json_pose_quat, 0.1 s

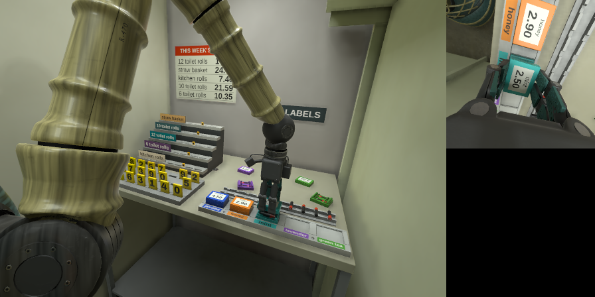R 279 -665 908, 0 0 -100, 76 -66 0, 51. Camera -212 -368 1249, 92 -26 -30, -26 -96 4
{"arm": {"position": [0.279, -0.665, 0.908], "rotation": [0.000, 0.910, 0.415, -0.002], "gripper": 0.051}}

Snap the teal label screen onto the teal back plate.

{"arm": {"position": [0.276, -0.662, 0.903], "rotation": [0.000, 0.904, 0.427, -0.002], "gripper": 0.041}}
